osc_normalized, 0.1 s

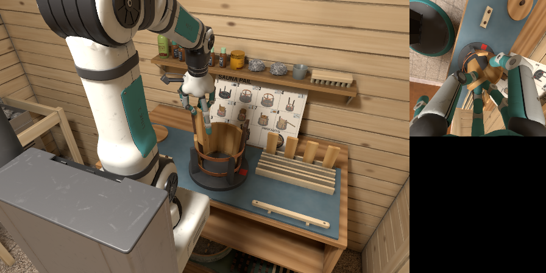R 446 48 340, 16 10 -98, 84 -53 9, 8, tips 0 -12 148, 46 -15 147, 6 10 146, -7 10 146, -110 -36 130. Base. Camera -260 -273 819, 73 31 -61, 38 -92 -1

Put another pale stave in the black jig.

[0.002, 0.003, -0.021, -0.002, -0.006, 0.000, 1.00, 0.000, 0.000, 0.000, 0.000, 0.000, 0.000, 0.000, 0.000, 0.000, 0.000, 0.000, 0.000, 0.000, 0.000, 0.000, 0.000, 0.000, 0.000]
